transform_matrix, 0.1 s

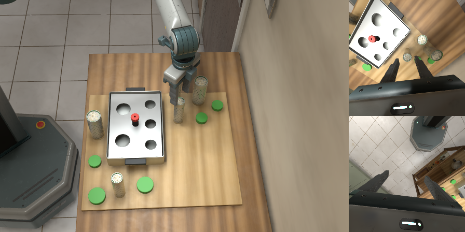R 441 -280 321, 0 0 -100, 0 100 0, 128. L 610 493 173, 1 0 -100, -17 98 0, 55. Base. Camera 1124 -74 1252, -37 39 -85, 68 73 4
right matrix: -1.000 0.000 -0.002 0.441 0.000 1.000 0.000 -0.280 0.002 0.000 -1.000 0.321; gripper: 0.128
left matrix: -0.985 -0.175 0.009 0.610 -0.175 0.985 -0.003 0.493 -0.008 -0.004 -1.000 0.173; gripper: 0.055
base: 0.000 0.000 0.000

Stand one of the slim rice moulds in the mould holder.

right matrix: -1.000 0.000 -0.004 0.441 0.000 1.000 0.000 -0.280 0.004 0.000 -1.000 0.321
left matrix: -0.984 -0.175 0.005 0.611 -0.175 0.985 0.002 0.495 -0.006 0.001 -1.000 0.170
